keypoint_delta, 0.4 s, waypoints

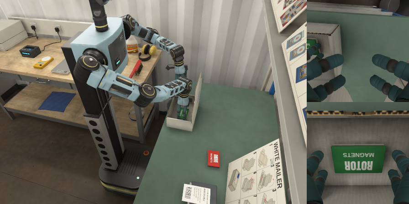R 132 949 946, 1 100 0, 30 0 95, 107, tips 19 -62 131, 19 62 131, -19 62 131, -19 -62 131. L 141 854 1128, 17 98 -5, 26 1 97, 36, tips 19 26 111, 19 -26 110, -19 -26 111, -19 26 111. Base. Camera 1846, -4 67 74, 100 6 0

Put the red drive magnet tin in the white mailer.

R490413476499499496501499504i500500500m500500500r500500500 L500500499501499505498500496t500501500i500500500m500500500r500500500 B500501500
